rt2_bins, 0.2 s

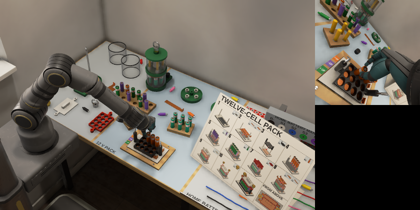R 359 -313 895, -1 0 -100, 100 0 -1, 10, tips 12 23 104, 13 56 105, 5 35 60. Base. Camera -459 -913 2029, 60 40 -69, 56 -83 0

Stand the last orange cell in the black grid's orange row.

0 129 129 148 128 128 128 208 128 126 128 128 131 128 128 129 129 128 128 128
